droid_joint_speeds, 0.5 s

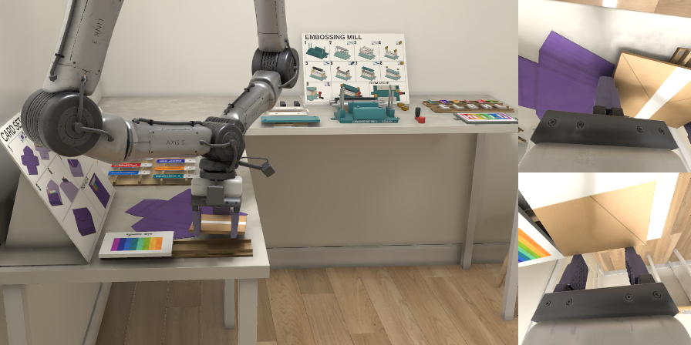R joints -12 26 -63 109 -6 -88 -47, 116 -115 863, 4 -16 -99, 92 40 -3, 60. L joints 0 23 -87 101 2 -78 111, 48 39 837, -2 0 -100, 40 -92 -1, 0. Torso joints 687. Base. Camera 707 -1215 1384, -39 87 -31, 91 42 1

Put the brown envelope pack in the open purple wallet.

[-0.47, -0.15, 0.18, 0.01, -0.26, 0.12, 0.83, 0.36, 0.28, 0.16, -0.35, 0.15, 0.11, 0.04, -0.70, 0.99, 0.001, 0.000, 0.000, 0.000]
